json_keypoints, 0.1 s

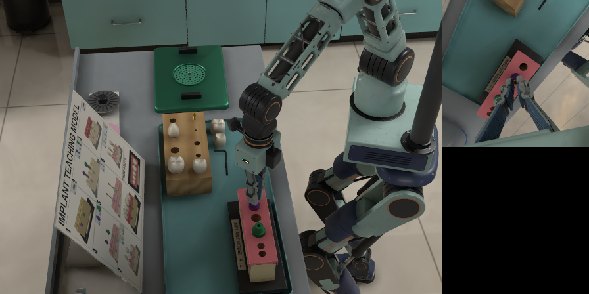R 295 416 138, 1 0 -100, -39 -92 -1, 9. Camera 155 1427 1318, 15 -69 -71, -98 -21 0
{"arm": {"points": [294.5, 415.8, 258.1, 300.7, 429.5, 138.2, 289.5, 403.2, 138.0]}}

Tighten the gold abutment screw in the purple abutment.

{"arm": {"points": [295.4, 415.7, 259.1, 300.8, 425.0, 139.2, 291.4, 407.4, 139.0]}}
